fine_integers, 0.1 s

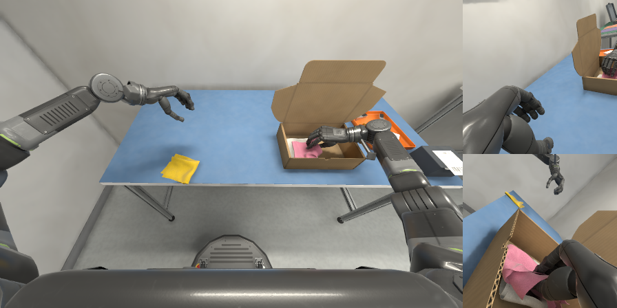R 518 -355 843, 19 41 -89, 14 89 43, 0, tips 17 40 125, 21 54 127, 3 51 126, -13 49 122, -28 51 110. L 530 162 1022, 1 -47 -88, -78 55 -30, 39, tips 15 -20 124, 21 -74 125, 4 -74 125, -13 -75 122, -28 -76 109. Base. Head 0 52. Camera 85 -1 1379, 59 0 -81, 0 -100 0
51766,-35471,84278,2644,29051,6488,0,1667,3985,12512,2097,5396,12668,308,5140,12550,-1288,4945,12197,-2820,5089,10955,52998,16206,102215,12422,-25753,6540,3926,1468,-1980,12412,2106,-7387,12509,385,-7424,12516,-1286,-7514,12179,-2757,-7644,10900,0,0,0,-8,9012

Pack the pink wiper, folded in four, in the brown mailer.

51769,-35469,84277,2645,29050,6491,1178,1467,3085,12412,2097,6396,12668,408,6240,12550,-1288,6245,12197,-2820,6489,10955,52996,16210,102215,12418,-25748,6557,3949,1481,-1956,12413,2103,-7394,12507,389,-7431,12512,-1282,-7471,12110,-2752,-7663,10900,1,12,0,-8,9007
